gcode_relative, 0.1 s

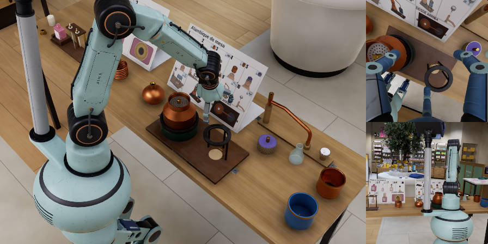R 392 -154 215, 27 13 -95, -5 -99 -15, 119, tips 0 -68 147, 58 34 146, -58 34 146. Base. Camera -460 -861 1307, 48 48 -73, 71 -71 0

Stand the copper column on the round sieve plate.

G91 G1 X6.7 Y-22.9 Z-2.3 A1.7 B-1.4 C-6.4 S120.0
